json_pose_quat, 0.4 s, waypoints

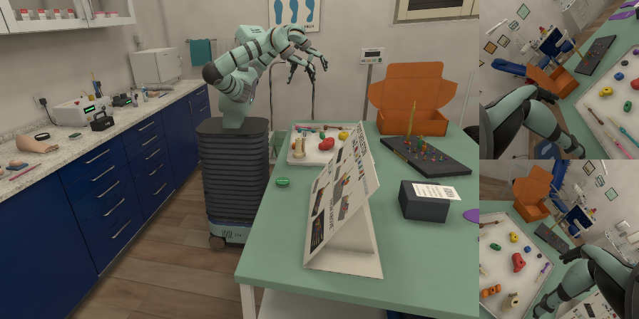R 394 -393 341, 0 -1 -100, 100 0 0, 81, tips 13 -10 103, 18 89 104, 3 90 105. L 464 -65 331, 0 -1 -100, -100 0 0, 81, tips 13 10 103, 18 -89 104, 3 -90 105. Base. Camera 409 -1658 600, -21 87 -44, 98 20 -8
{"right": {"position": [0.394, -0.393, 0.341], "rotation": [0.001, 0.707, 0.707, -0.004], "gripper": 0.081, "thumb": [0.013, -0.010, 0.103], "index": [0.018, 0.089, 0.104], "middle": [0.003, 0.090, 0.105]}, "left": {"position": [0.464, -0.065, 0.331], "rotation": [0.004, 0.707, -0.707, 0.001], "gripper": 0.081, "thumb": [0.013, 0.010, 0.103], "index": [0.018, -0.089, 0.104], "middle": [0.003, -0.090, 0.105]}, "base": [0.000, 0.000, 0.000]}

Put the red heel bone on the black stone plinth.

{"right": {"position": [0.389, -0.408, 0.337], "rotation": [-0.002, 0.707, 0.707, 0.002]}, "left": {"position": [0.460, -0.081, 0.333], "rotation": [-0.003, 0.707, -0.707, -0.002]}, "base": [-0.022, -0.054, -0.078]}
